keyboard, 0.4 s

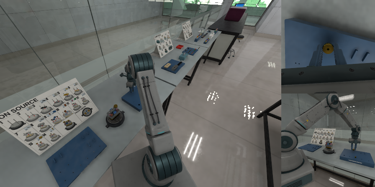R -78 636 672, 0 100 1, 31 -1 95, 24. Base. Camera 699, 0 71 70, 100 0 0

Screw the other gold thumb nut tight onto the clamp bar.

> a16 r48 s37 q10 x10
